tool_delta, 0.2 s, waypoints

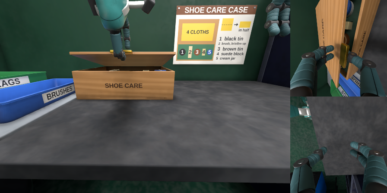R 293 -67 250, 0 100 0, 2 0 100, 59, tips 0 -39 145, 12 38 147, -12 38 147. L -64 -28 363, 0 64 77, 1 77 -64, 24, tips 0 21 145, 12 -20 147, -12 -20 146. Base. Head 0 17. Camera 124, 0 29 96, 100 0 0

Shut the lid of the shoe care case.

R500500500500500500501t500500500i500501500m500501500 L500505502500500500499t500498499i500500500m500500500 B500500500 E501499
